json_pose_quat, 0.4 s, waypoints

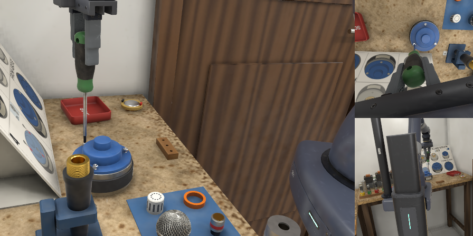R 555 -65 227, 0 0 -100, -69 72 0, 32. Camera 401 496 392, -1 -91 -42, -99 -3 11
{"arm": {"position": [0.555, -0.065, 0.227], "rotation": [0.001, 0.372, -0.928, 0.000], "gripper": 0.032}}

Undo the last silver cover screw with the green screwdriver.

{"arm": {"position": [0.555, -0.066, 0.219], "rotation": [0.002, 0.324, -0.946, 0.000], "gripper": 0.023}}
